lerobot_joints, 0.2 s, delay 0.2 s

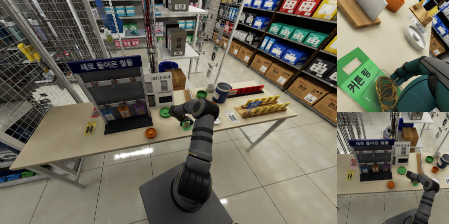R joints 48 61 34 91 96 -66 -43, 448 -265 14, 0 0 -100, -29 -96 0, 65, tips 13 1 105, 17 78 105, 3 78 105. Torso joints 572. Base. Camera 11 121 764, 61 -32 -73, -46 -89 0
{"j1.pos": 48.0, "j2.pos": 61.5, "j3.pos": 34.4, "j4.pos": 90.9, "j5.pos": 96.2, "j6.pos": -65.5, "j7.pos": -42.9, "grip.pos": 80, "thumb_x.pos": 12.8, "thumb_y.pos": 0.6, "thumb_z.pos": 104.5, "index_x.pos": 17.2, "index_y.pos": 77.9, "index_z.pos": 105.3, "middle_x.pos": 3.3, "middle_y.pos": 78.1, "middle_z.pos": 105.4, "t1.pos": 571.9, "forward.pos": 0.0, "left.pos": 0.0, "turn_left.pos": 0.0}

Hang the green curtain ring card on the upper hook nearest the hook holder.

{"j1.pos": 48.0, "j2.pos": 61.4, "j3.pos": 34.4, "j4.pos": 90.9, "j5.pos": 96.3, "j6.pos": -65.5, "j7.pos": -42.9, "grip.pos": 52, "thumb_x.pos": 12.9, "thumb_y.pos": 5.0, "thumb_z.pos": 104.5, "index_x.pos": 17.9, "index_y.pos": 73.0, "index_z.pos": 105.3, "middle_x.pos": 3.4, "middle_y.pos": 74.2, "middle_z.pos": 104.4, "t1.pos": 571.9, "forward.pos": -0.2, "left.pos": 0.2, "turn_left.pos": 0.0}
